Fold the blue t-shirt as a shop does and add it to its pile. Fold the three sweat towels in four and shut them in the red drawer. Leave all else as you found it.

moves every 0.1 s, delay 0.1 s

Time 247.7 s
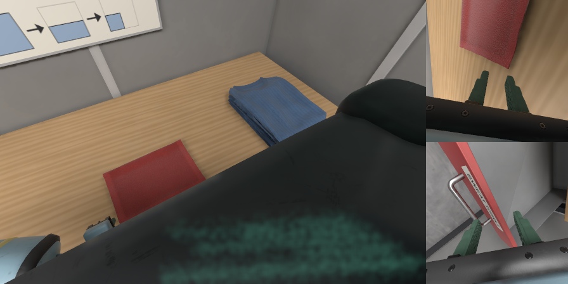C552 R632654269497585552477449583059e630554297 L434641289466574558537567436030e383568249 E470552

R489488521490512508503
R489488520490512508500
R490489520491513508503
R490489520491513508500
R489488520491512508503
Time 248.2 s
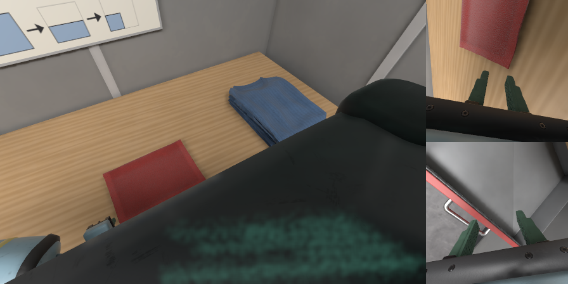C552 R627648281495593537506463593065e628531301 L434641289467574558537567436030e383568249 E470552

R488488521491512508500
R489488520491512508500
R492490516492510506500
R494493511494507504500
R497497506497504503500
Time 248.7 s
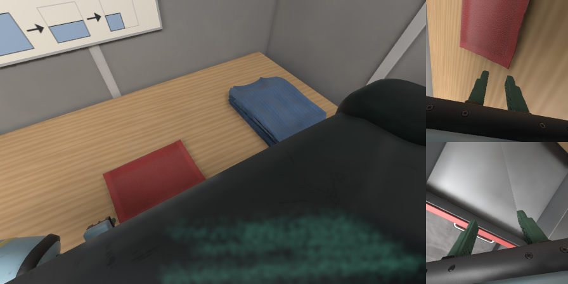C552 R622642290490596525528479594068e623516302 L434641289467574558537567436030e383568249 E470552

R499499502499501501503
hold
hold
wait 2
E508500
E532500
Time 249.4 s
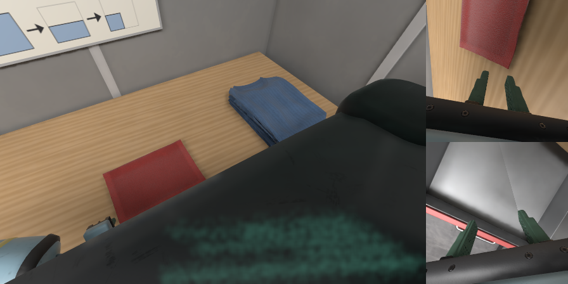C552 R621642290489596524529480593071e622515301 L434641289467574558537567436030e383568249 E470552

E564500
E591500
E600500
E587500
E556500
